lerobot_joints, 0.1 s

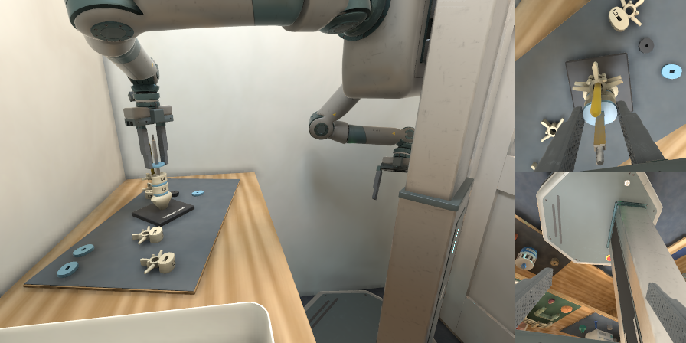R joints 44 -13 147 130 -44 -99 -56, 45 -220 767, -10 52 -85, -99 0 12, 128. L joints 78 72 -94 105 -98 77 48, 519 478 979, -1 0 -100, 22 -98 0, 46. Torso joints 845. Base. Camera -235 793 1192, 68 -67 -31, -71 -71 -2
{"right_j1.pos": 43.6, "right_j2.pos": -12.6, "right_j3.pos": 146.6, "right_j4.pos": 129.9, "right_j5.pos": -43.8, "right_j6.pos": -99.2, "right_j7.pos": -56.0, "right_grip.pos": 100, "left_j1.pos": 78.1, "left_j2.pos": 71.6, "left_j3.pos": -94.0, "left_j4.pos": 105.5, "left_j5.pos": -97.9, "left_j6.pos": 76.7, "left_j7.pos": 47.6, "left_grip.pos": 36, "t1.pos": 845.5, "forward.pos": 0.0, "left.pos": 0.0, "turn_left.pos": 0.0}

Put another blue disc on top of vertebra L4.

{"right_j1.pos": 43.6, "right_j2.pos": -12.6, "right_j3.pos": 146.6, "right_j4.pos": 129.9, "right_j5.pos": -43.8, "right_j6.pos": -99.2, "right_j7.pos": -56.0, "right_grip.pos": 100, "left_j1.pos": 75.9, "left_j2.pos": 71.0, "left_j3.pos": -94.6, "left_j4.pos": 104.5, "left_j5.pos": -99.4, "left_j6.pos": 73.9, "left_j7.pos": 47.7, "left_grip.pos": 28, "t1.pos": 845.5, "forward.pos": 0.0, "left.pos": 0.0, "turn_left.pos": 0.0}
